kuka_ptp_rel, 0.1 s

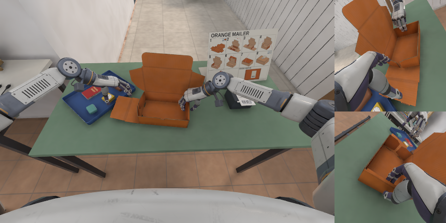R joints 65 42 -83 87 105 -49 -54, 543 -106 841, 1 9 -100, 11 99 9, 27, tips 15 26 124, 24 67 125, 7 68 125, -10 41 64, -22 39 59. L joints 57 57 -63 91 105 -59 -40, 549 235 914, -8 -14 -99, -46 88 -9, 96, tips 15 7 124, 21 -103 125, 4 -106 125, -12 -105 122, -28 -103 103. Torso joints 703. Base. Head 0 55. Camera 123 0 1405, 58 0 -82, 0 -100 0

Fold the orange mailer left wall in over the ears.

R: GRIP(26.8)
L: PTP_REL {A1 0.03, A2 -0.89, A3 0.53, A4 -2.36, A5 1.31, A6 -2.66, A7 -5.50}
L: GRIP(80.4)
L: SET_thumb({thumb_x -0.3, thumb_y 2.7, thumb_z -1.1})
L: SET_middle({middle_x 0.0, middle_y -1.3, middle_z 0.1})
